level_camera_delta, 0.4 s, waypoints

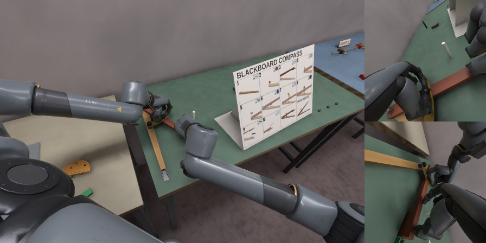R 33 522 401, 34 84 42, -70 -8 71, 35, tips 17 11 123, 27 82 125, 6 44 75, -13 40 67. L -85 538 500, 0 100 0, -51 0 -86, 6, tips 17 -29 107, 25 -59 109, 6 -44 68, -13 -40 60. Base. Head 25 49. Camera 571, 0 75 66, 100 0 0

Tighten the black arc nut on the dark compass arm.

R503512501499501501501t507499500i500501500m500500500r500500500 L503502502499555500494t501494498i500507497m500499496r500499498 B500500500
